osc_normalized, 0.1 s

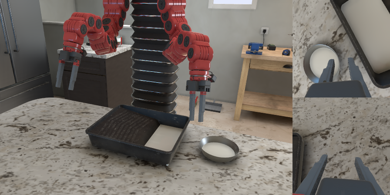R 723 -74 191, 41 -3 -91, -6 -100 0, 57. L 638 444 113, 34 9 -94, -37 -90 -23, 28. Camera 1414 566 507, -85 -35 -38, -39 92 1

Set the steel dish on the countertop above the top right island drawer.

[0.040, -0.132, 0.068, 0.000, -0.016, -0.008, -0.58, -0.033, 0.029, -0.020, 0.051, 0.010, -0.081, 0.31]
